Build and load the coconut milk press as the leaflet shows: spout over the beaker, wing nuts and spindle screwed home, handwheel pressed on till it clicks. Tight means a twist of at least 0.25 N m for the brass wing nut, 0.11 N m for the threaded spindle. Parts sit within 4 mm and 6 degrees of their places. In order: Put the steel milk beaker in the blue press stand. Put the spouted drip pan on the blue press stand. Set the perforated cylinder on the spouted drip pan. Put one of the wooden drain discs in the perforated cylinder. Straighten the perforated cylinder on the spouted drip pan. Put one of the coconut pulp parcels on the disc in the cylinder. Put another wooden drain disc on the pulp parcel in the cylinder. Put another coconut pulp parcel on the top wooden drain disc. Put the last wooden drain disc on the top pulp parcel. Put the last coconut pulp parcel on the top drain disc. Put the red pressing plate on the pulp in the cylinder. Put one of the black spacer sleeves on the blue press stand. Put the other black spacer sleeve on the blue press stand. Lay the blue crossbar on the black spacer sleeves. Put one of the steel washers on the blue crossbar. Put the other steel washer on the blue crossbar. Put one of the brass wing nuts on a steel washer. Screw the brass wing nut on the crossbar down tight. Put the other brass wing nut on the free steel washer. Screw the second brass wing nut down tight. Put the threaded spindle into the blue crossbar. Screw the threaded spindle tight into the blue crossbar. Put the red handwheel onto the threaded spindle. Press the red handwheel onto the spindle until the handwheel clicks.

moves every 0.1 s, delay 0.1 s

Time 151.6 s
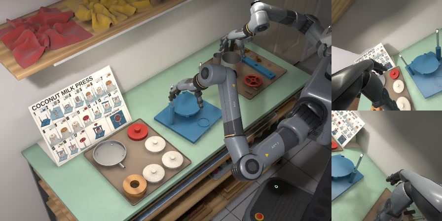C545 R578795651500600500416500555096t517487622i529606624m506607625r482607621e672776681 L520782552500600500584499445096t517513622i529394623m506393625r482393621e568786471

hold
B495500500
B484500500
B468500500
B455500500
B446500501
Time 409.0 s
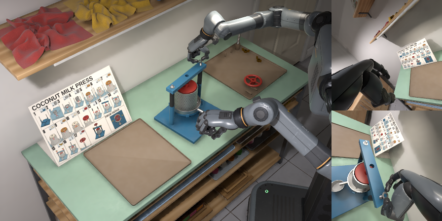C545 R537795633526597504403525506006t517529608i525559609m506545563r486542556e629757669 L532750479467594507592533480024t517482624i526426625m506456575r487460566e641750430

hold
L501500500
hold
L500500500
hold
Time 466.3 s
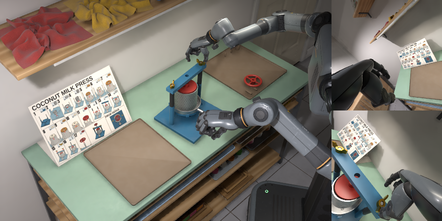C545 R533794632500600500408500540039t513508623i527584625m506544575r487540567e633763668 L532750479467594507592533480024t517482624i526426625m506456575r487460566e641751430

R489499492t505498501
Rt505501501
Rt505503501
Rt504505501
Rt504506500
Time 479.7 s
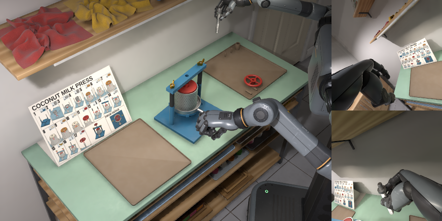C545 R560762676444559442428501570008t516533624i525558625m506558624r486543556e692758673 L532750479467594507592533480024t517482624i526426625m506456575r487460566e641751430

R471496452500491500500
R471499453500491501500
R471500453500491501500
R471499453500491501500t504519494i499486495m500495498
R470499452500491500500
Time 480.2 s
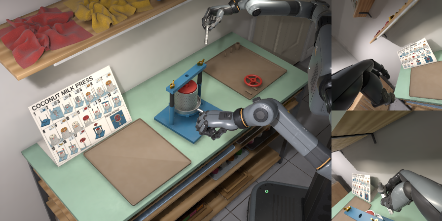C545 R543761647456559432417501555008t516533624i525558625m506558624r486543556e671755679 L532750479467594507592533480024t517482624i526426625m506456575r487460566e641751430

R470500452500491500500
R470500452499491501500
R470500452499491501500
R471500452500491500500
R476508460500492500500
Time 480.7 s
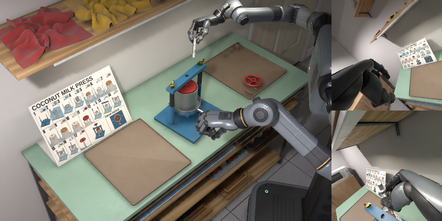C545 R529761624466558426409501542008t516533624i525559625m506558624r486543556e651759676 L532750479468594507592533480024t517482624i526426625m506456575r487460566e641751430

R486521477500493501500
R494529491500495501500
R499529498
R501520501
R501509500
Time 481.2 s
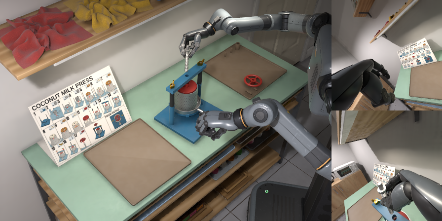C545 R522772613475559423405500531008t516533624i525559625m506558624r486543556e642766671 L532750479468594507592533480024t517482624i526426625m506456575r487460566e641751430

R500502500500500500500
hold
R500499500
Rt504518494i499485494
hold
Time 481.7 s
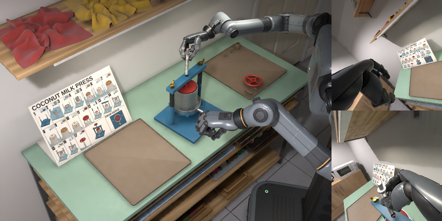C545 R522773613475559423405500532008t516533624i525559625m506558624r486543556e642766671 L532750479468594507592533480024t517482624i526426625m506456575r487460566e641751430

hold
hold
R501502500501500499500
R502505500502500499500
R502506499502500499500
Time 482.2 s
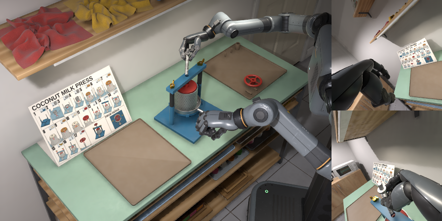C545 R522774613475560424405501532008t516533624i524558625m506558624r486543556e642766671 L532750479468594507592533480024t517482624i526426625m506456575r487460566e641751430

R502506499502501499500
R502503499501507499500
R503502499501514500500
R503502498500517500500
R503502498500518500500
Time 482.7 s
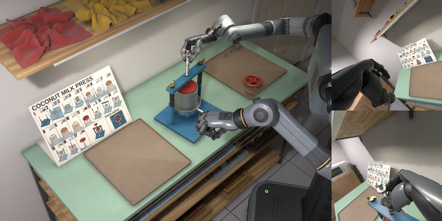C545 R523776613463562430412501547008t516533624i525558625m506558624r486543556e643772668 L532750479468594507592533480024t517482624i526426625m506456575r487460566e641751430

R502502498500518500500e500519486
R502502498500518500500
R502502498500518500500
R502502498500518499500
R502501497500518499500
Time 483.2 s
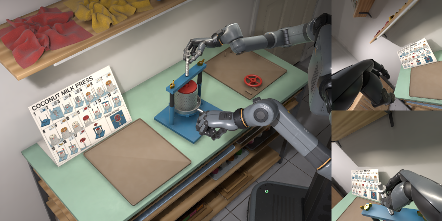C545 R523776612443562446432501573008t517533624i524558625m506558624r486543556e642782659 L532750479468594507592533480024t517482624i526426625m506456575r487460566e641751430

R501501497500518500500
R501502497500517500500
R501502497500518500500
R501501497500518500500e485505482
R501501497500518500500
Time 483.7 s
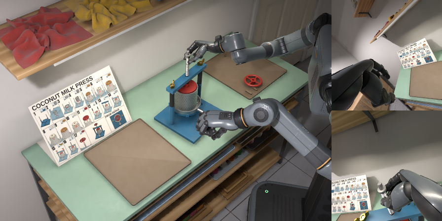C545 R523776612429562465456501590008t516533624i524558625m506558624r486543556e637786651 L532750479467594507592533480024t517482624i526426625m506456575r487460566e641751430

R501501497500517500500
R501501497500516499500
R500497498500510499500
R500494499
hold
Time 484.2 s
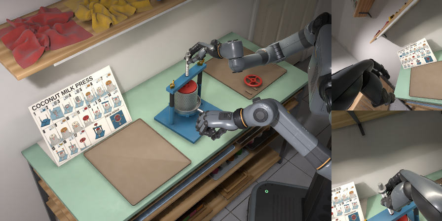C545 R523776612424562484480501598008t516533624i524558625m506558624r486543556e629788642 L532750479468594507592533480024t517482624i526426625m506456575r487460566e641751430

R501495499500500501500
R501495499
hold
hold
Rt506518494m500496498
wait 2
R501498499t503509498i499492498m500498500
R501500499t499500500i500499500m500499500
Rt500499500i500501500m500501500
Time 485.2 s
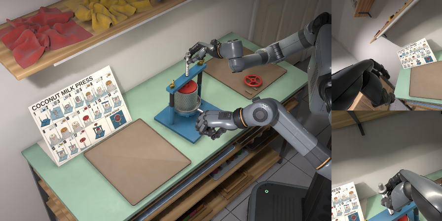C545 R523776612423562484480501598009t515533624i525559626m506559625r486543556e629788642 L532750479468594507592533480024t517482624i526426625m506456575r487460566e641751430

R500501499t500498500i500501500m500502500
Ri500502499m500502499
R500501500t500497500m500503500
Rt501493500i501510499m500509500r500499504
Rt501490500i501514499m500514500r500499505
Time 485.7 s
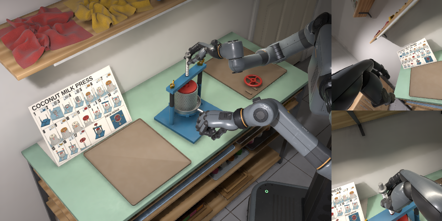C545 R523776612423562484480501598018t515529624i525563625m506563625r486543557e629788642 L532750479468594507592533480024t517482624i526426625m506456575r487460566e641751430

Ri501510500m500509500r500499505
R500501501t501496500i500504500r500499505
Ri500499500r500499505
Rr500499504
hold
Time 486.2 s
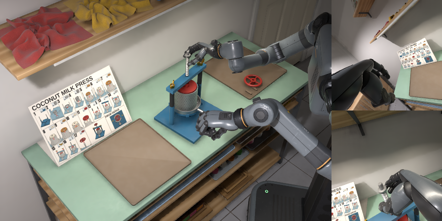C545 R523776612423562484480501598035t517521624i526573625m506573625r487541565e629788642 L532750479468594507592533480024t517482624i526426625m506456575r487460566e641751430

hold
R501500501504493502500r500500501e507497513
R500499501507486503500
R500498502509483504500
R500497502509483504500
R500498502509483504500e517489524
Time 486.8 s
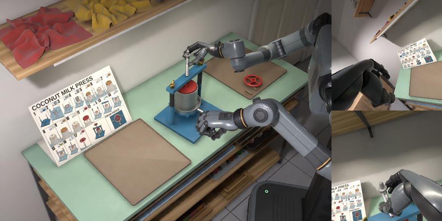C545 R523776612424561475462489592035t517521624i526572625m506573625r487541567e636786651 L532750479467594507592533480024t517482624i526426625m506456575r487460566e641751430

R500498501508484504500
R500498501508483504500
R500498502509483504500
R499497502509483504500e513484521
R499498501509483504500
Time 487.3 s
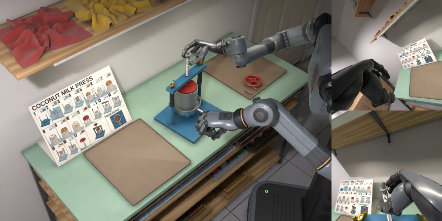C545 R523775612429561464439474575035t517521624i526572625m506573625r487541567e642781660 L532750479468594507592533480024t517482624i526426625m506456575r487460566e641751430

R499498501508484504500
R499498501508484504500
R499497501509483504500
R499497502509483504500e505476517
R499497502508483504500
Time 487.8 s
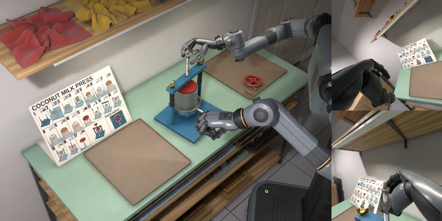C545 R523773612439563453421457544035t517521624i526572625m506573625r487541567e647769671 L532750479467594507592533480024t517482624i526426625m506456575r487460566e641751430

R499497501509483504500
R499497501509484504500
R499498500508484504500
R499497500508483504500
R498497500509483504500
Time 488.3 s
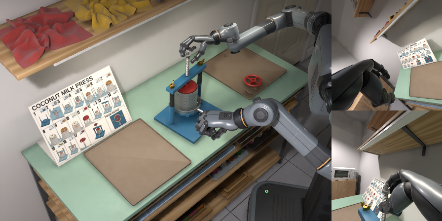C545 R523773612449567446417446511035t517521624i526572625m506573625r487541567e646756676 L532750479467594507592533480024t517482624i526426625m506456575r487460566e641751430

R498497501509484503500
R499497501509483503500t500504499i500497500m500497500
R499497501509483504500t500506499i500498500m500498500
R499497501509483504500t501517496i499493499m500493498r500500498
R499497500509484503500t500502500i500499500m500499500r500499500
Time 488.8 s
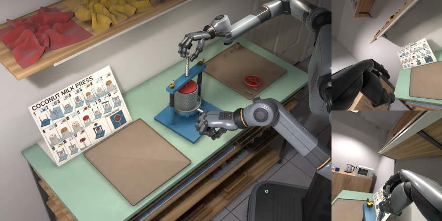C545 R522772612462573444423441476028t517525623i526570625m506570625r487541567e639740678 L532750479467594507592533480024t517482624i526426625m506456575r487460566e641751430

R499497500509484503500t500505499i500497499m500497499r500500499
R498497500509483504500t500504499i500497499m500498500r500500497
R498497499509483504500t501507498i500495499m500496499
R499497499509483504500t501507498m500496499r500500497e483495492
R499497499509484504500t500507499r500500497
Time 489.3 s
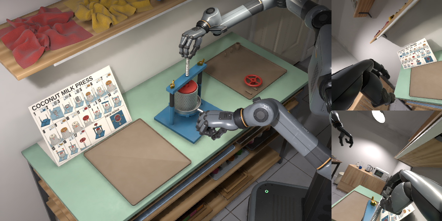C545 R522771612472579446437442448021t517529623i525567624m506566624r487540564e632733676 L532750479467594507592533480024t517482624i526426625m506456575r487460566e641751430

R498497498509484503500t499504500i500497500m500500501
R498496498509483503500t499501500i500498500m500501501r500500497
R499496498509483504500t499500500i500499500m500502501r500501498
R499497498508485504500t499499500r500501499
R499499499505491502500t500501500i500499500m500500501r500501501
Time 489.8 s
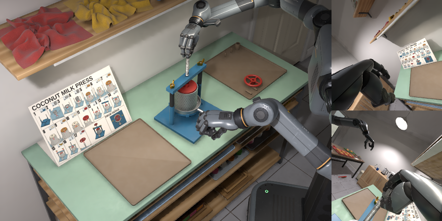C545 R522769612482586453461450423019t517530623i525566624m506565624r487541560e622730671 L532750479467594507592533480024t517482624i526426625m506456575r487460566e641751430

Rt500501500r500500503
R500500500500499500500t500497500i500503500m500502500r500498507
Rt500496500r500499506
Rt500495500
Rt500498500
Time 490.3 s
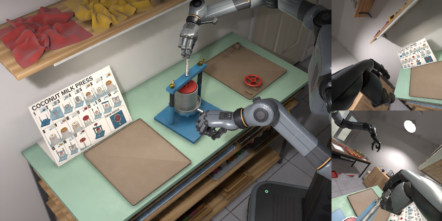C545 R522769612484588455469452418024t517527623i525567624m506567625r487540565e619730669 L532750479467594507592533480024t517482624i526426625m506456575r487460566e641751430

hold
R501500499t500501500
hold
hold
hold
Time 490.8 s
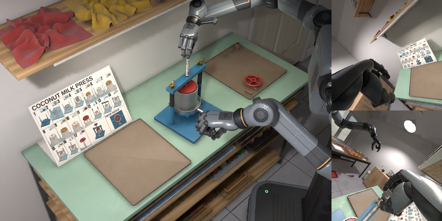C545 R522769611485588455469452418026t517525623i525568624m506568624r487540566e619730669 L532750479467594507592533480024t517482624i526426625m506456575r487460566e641751430

R499500500500498500500t500504500i500496500m500495500
R499499500500496500500
R500499500500495500500t500504500m500495500
R500500500500499500500t500499500i500496500m500497500
R501501499500517500500
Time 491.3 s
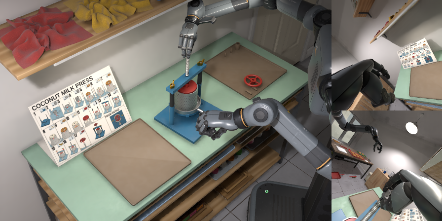C545 R522769611486588454473452416019t517528624i525564624m506562624r487540566e617730667 L532750479468594507592533480024t517482624i526426625m506456575r487460566e641751430

R503501498500537500500t501513497i500495499m500494498r500500499
R505499498500541500500t503529490i499489496m500488494r500500497
R505498498500535500500t505539483i499484493m500484491
R502498497500530500500t506534485i499482493r500500497
R502497495500528501500t507531487i498481493m500485493r500500497
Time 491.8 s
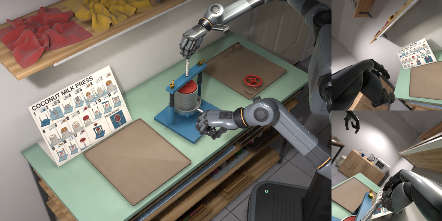C545 R522770612464589472428454448011t514533622i525563624m506558623r487541563e634722676 L532750479468594507592533480024t517482624i526426625m506456575r487460566e641751430

R501496494499529502500t507527489i499482494m500487495e499457491
R501496494499532501500t507525490i499485494m500489495r500500497e492455485
R501497495500534500500t507521492i499489496m500492496r500500497
R500497495501536500500t507515496i499493498m500495498
R500497494501542500500t506511497i500495498m500498498r500501497
